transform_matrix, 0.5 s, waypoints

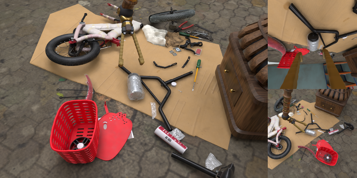R 824 -141 158, -17 78 -60, -97 -24 -4, 101. Camera 759 865 1033, 3 -67 -74, -100 -6 1
matrix: 0.172 -0.970 -0.174 0.824 -0.571 -0.242 0.784 -0.141 -0.803 -0.035 -0.595 0.158; gripper: 0.101

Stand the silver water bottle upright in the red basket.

matrix: 0.112 -0.982 -0.154 0.812 -0.562 -0.191 0.805 -0.163 -0.819 -0.003 -0.573 0.115
